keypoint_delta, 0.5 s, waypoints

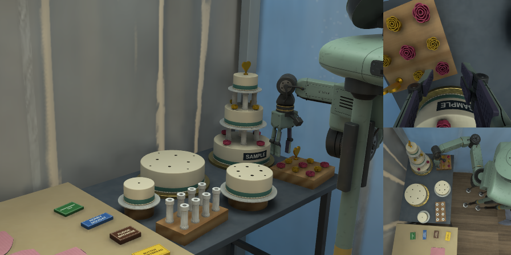R 346 614 1733, 0 100 -1, -85 0 -53, 48. Base. Camera 727, 1 30 96, 100 -2 0

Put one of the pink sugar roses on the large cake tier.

R506500510500500502500500502
